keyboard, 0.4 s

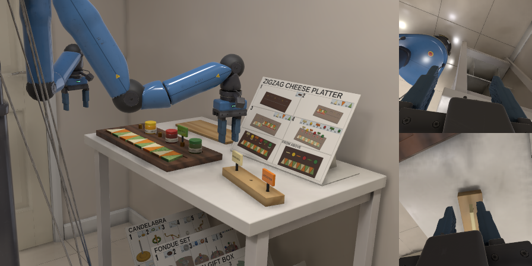R 100 401 1423, -1 100 1, 90 0 44, 36. L -513 428 1966, 0 100 0, 68 0 73, 85. Base. Camera 520, 1 26 96, 100 -2 0

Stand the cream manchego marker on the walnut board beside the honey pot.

R> d24 r1 s34 e2
